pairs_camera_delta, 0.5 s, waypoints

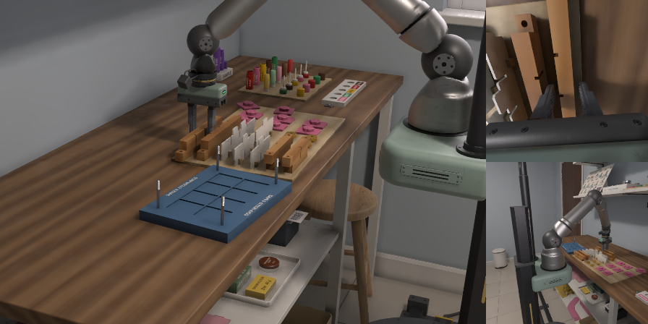R -101 -76 1859, -4 93 36, -93 -16 32, 36. Base. Camera 639, 4 -93 -36

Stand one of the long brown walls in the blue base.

position x=-1 y=+4 z=+1 rotation rx=+0.1 ry=-0.1 rz=+0.0 | base forward=+0 left=-1 turn_left=+0.0
